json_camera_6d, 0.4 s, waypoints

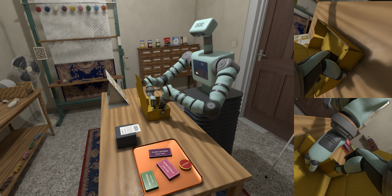R 42 74 1059, -1 97 23, 15 23 -96, 0, tips 28 36 99, 16 36 53, 5 34 54. L 104 126 1081, -11 99 3, 29 6 -95, 6, tips 13 -32 103, 18 -50 105, 3 -51 105. Base. Camera 576, -6 -92 -39
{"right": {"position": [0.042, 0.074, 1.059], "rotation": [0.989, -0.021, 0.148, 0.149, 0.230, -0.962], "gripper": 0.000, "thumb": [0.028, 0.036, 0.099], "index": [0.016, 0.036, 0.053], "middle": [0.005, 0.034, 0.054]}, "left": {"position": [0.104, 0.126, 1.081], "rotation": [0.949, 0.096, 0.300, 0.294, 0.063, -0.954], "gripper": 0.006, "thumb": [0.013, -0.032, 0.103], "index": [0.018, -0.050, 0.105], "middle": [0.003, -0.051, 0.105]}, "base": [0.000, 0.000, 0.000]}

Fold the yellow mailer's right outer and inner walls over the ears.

{"right": {"position": [0.047, 0.007, 1.080], "rotation": [0.998, -0.036, -0.042, -0.035, 0.161, -0.986], "gripper": 0.000, "thumb": [0.029, 0.051, 0.089], "index": [0.017, 0.035, 0.053], "middle": [0.005, 0.034, 0.054]}, "left": {"position": [0.104, 0.127, 1.081], "rotation": [0.949, 0.099, 0.300, 0.296, 0.056, -0.954], "gripper": 0.000, "thumb": [0.014, -0.047, 0.097], "index": [0.017, -0.037, 0.099], "middle": [0.003, -0.045, 0.103]}, "base": [0.000, 0.000, 0.000]}
